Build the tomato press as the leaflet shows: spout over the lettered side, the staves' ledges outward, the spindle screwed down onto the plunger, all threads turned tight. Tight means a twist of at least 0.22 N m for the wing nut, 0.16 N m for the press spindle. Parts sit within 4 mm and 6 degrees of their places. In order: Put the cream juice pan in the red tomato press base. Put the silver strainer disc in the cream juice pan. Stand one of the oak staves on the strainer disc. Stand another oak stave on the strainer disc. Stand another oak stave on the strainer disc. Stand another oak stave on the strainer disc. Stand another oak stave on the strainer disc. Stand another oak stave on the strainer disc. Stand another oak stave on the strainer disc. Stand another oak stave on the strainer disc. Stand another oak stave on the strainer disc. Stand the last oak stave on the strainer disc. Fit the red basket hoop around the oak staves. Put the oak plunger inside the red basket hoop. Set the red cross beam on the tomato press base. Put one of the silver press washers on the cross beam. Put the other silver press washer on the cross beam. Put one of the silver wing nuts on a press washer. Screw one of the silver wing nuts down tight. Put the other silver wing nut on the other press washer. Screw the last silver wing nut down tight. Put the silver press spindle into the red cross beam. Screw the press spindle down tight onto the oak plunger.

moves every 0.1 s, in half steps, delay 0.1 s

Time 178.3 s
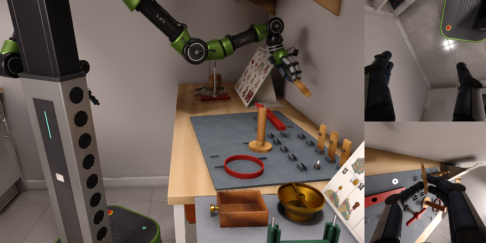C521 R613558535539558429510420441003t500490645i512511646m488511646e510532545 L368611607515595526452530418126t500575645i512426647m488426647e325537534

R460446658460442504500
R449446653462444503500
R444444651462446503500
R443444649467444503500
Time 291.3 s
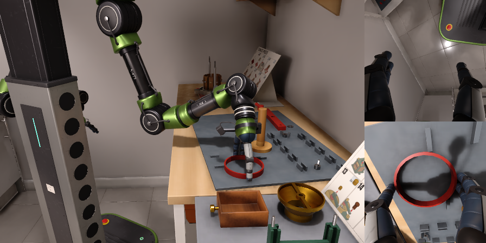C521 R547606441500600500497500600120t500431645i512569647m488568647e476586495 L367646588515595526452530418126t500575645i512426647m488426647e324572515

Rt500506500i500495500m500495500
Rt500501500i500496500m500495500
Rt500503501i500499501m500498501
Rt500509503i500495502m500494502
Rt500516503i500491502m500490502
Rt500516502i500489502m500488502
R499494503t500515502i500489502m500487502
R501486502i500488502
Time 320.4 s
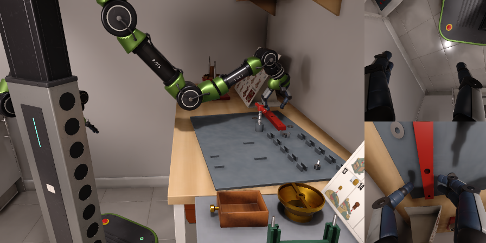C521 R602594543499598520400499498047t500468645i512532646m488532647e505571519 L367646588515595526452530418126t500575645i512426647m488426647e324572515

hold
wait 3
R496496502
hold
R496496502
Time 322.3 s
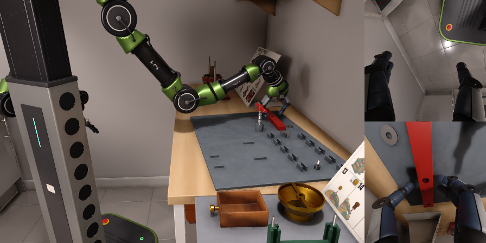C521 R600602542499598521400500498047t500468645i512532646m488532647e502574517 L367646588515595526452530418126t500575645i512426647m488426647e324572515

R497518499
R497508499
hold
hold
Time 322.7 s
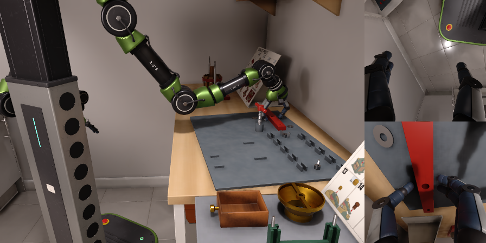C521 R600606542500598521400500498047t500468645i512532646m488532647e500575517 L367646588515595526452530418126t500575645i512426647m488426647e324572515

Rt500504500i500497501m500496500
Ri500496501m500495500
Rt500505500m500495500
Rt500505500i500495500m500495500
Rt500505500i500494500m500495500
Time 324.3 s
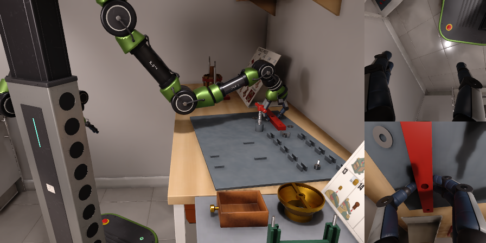C521 R600606542500598521400500498027t500477645i512521647m488521647e500575517 L367646588515595526452530418126t500575645i512426647m488426647e324572515

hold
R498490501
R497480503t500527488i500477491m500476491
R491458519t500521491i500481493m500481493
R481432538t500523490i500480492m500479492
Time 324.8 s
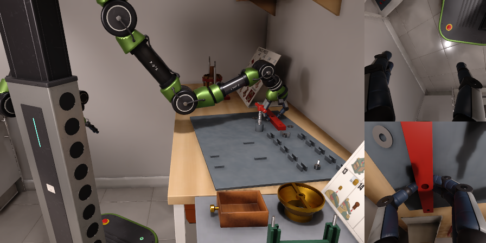C521 R600605542499598521400500498026t500478644i512521646m488521647e501575517 L367646588515595526452530418126t500575645i512426647m488426647e324572515

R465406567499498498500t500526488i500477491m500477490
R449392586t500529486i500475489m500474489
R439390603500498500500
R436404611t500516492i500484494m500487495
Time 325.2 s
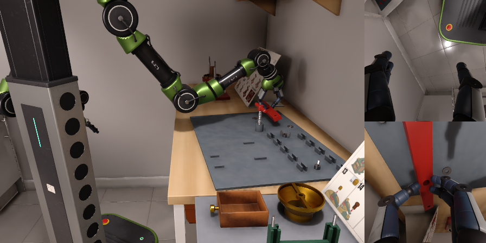C521 R596593552500598521400501497000t500492639i512509642m488506641e501574521 L367646588515595526452530418126t500575645i512426647m488426647e324572515

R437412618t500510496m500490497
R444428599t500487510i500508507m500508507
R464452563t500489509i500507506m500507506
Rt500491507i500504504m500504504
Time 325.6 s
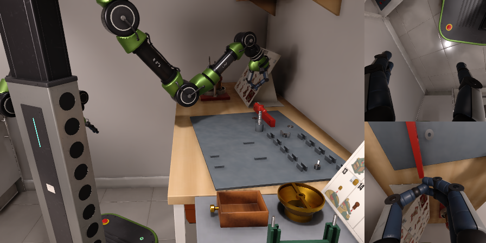C521 R584576573500598521400501497000t500494641i512505644m488505644e502571533 L367646588515595526452530418126t500575645i512426647m488426647e324572515

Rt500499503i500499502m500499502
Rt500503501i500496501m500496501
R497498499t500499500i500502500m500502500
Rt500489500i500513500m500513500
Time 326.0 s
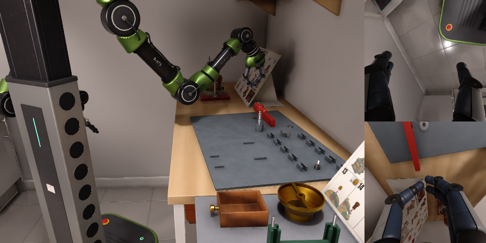C521 R583574574500598521400500497000t500490646i512506647m488506647e502570533 L367646588515595526452530418126t500575645i512426647m488426647e324572515

Rt500480500i500522500m500522500
Rt500480500i500523500m500523500
hold
Ri500508500
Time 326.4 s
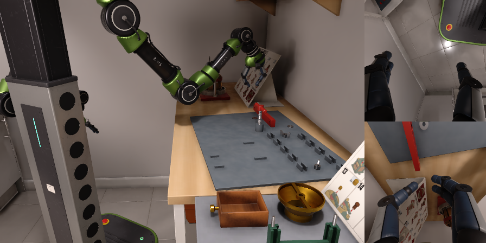C521 R583575575500598521400500497033t500474646i512524647m488524647e502570533 L367646588515595526452530418126t500575645i512426647m488426647e324572515

hold
Rt500499500
hold
hold
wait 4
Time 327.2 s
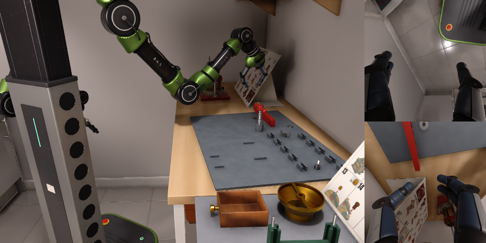C521 R583575575499598521400500497048t500467646i512532647m488532647e502570533 L367646588515595526452530418126t500575645i512426647m488426647e324572515

hold
R511508489
R526522474
R553546452
R574566434
R590578419
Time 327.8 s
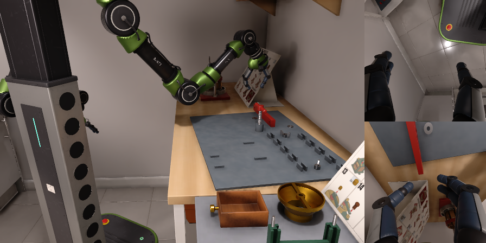C521 R587578571499598521400500497048t500467646i512532647m488532647e503570531 L367646588515595526452530418126t500575645i512426647m488426647e324572515

R589578417
R575564430
R552548448499502498500
R527524471
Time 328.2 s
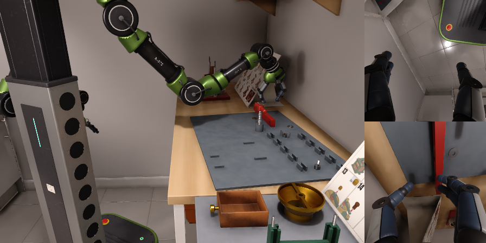C521 R602592558499598521400499497048t500467646i512532647m488532647e508568525 L367646588515595526452530418126t500575645i512426647m488426647e324572515

R510510487
R500500496
hold
hold
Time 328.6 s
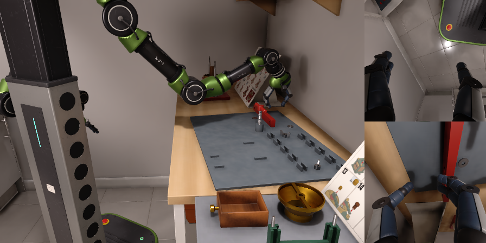C521 R606595554499598521400500497048t500467646i512532647m488532647e509567523 L367646588515595526452530418126t500575645i512426647m488426647e324572515

B496499500
B484498500
B471497499
B465496499
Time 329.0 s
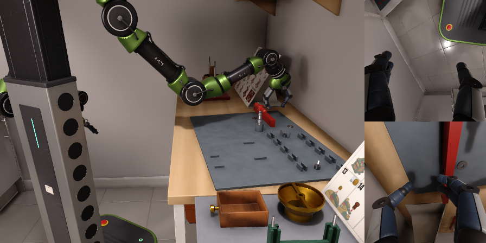C521 R605596552499598520400500497048t500467646i512532647m488532647e508567521 L366646585514596525452529417126t500575645i512426647m488426647e323572513

B472496499
B486498500
hold
hold
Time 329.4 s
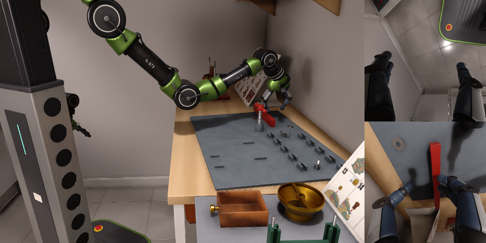C521 R600594539500598522400501498048t500467646i512532647m488532647e504567510 L361646574515595527452531418126t500575645i512426647m488426647e319572502

hold
hold
hold
hold
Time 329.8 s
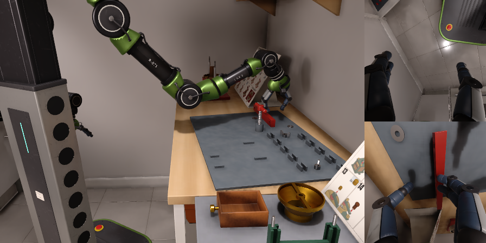C521 R601595542500598521400500498048t500467646i512532647m488532647e504567511 L362646576515595526452530418126t500575645i512426647m488426647e319572503

hold
hold
hold
hold
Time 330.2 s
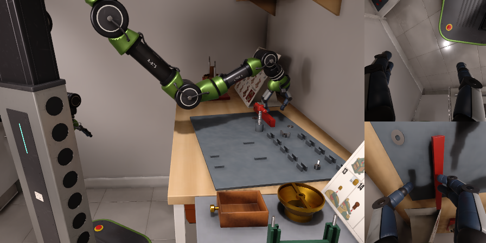C521 R601595541500598521400500498048t500467646i512532647m488532647e504567511 L362646576515595526452530418126t500575645i512426647m488426647e319572503

hold
hold
R496496500
R492496501
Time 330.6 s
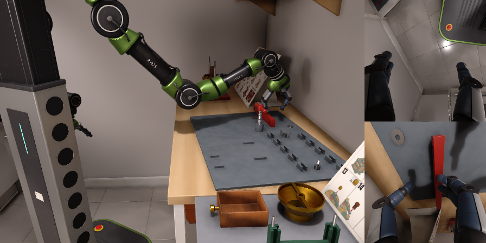C521 R601595541500598521400500498048t500467646i512532647m488532647e504567511 L362646576515595526452530418126t500575645i512426647m488426647e319572503

R490494502
R489494500
hold
hold
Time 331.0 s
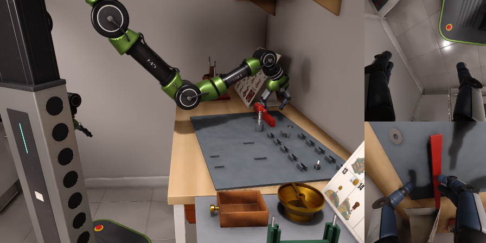C521 R600594542500598521400500498048t500467646i512532647m488532647e503568511 L362646576515595526452530418126t500575645i512426647m488426647e319572503

hold
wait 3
R491498510496498500500
R486500523488496498500
R477502542478494499500
